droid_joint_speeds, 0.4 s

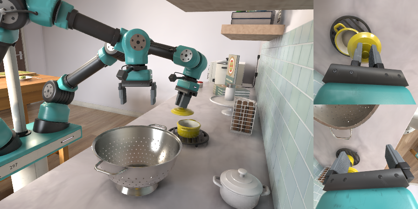R joints -30 39 82 -23 67 -64, 655 -20 196, 8 -2 -100, -97 -24 -7, 94. L joints -8 51 52 -4 89 61, 746 211 140, -19 -24 -95, -77 64 0, 20. Camera 971 -619 377, -37 89 -28, 92 39 5

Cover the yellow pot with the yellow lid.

[0.00, 0.00, 0.00, 0.00, 0.00, 0.00, 0.00, -0.01, 0.07, -0.12, 0.00, 0.05, 0.01, 1.00]
